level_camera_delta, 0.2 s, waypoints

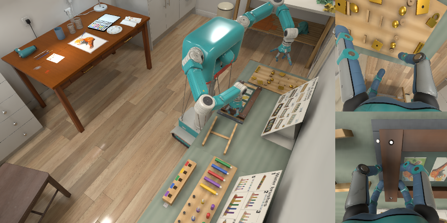R 401 1202 990, 0 100 -1, 98 0 19, 43, tips 0 -28 122, 29 0 122, 0 29 122, -28 0 122. L 805 1086 1400, 0 100 0, -87 0 -49, 45, tips 0 29 123, 96 0 109, 0 -29 123, -96 0 108. Base. Camera 1246, -3 77 64, 100 4 0

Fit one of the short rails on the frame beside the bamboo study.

R500501501501500501485t500521491i470500485m501470485r530500485 L500500500500500500501t500500500i501500499m500501499r500500500 B500500500
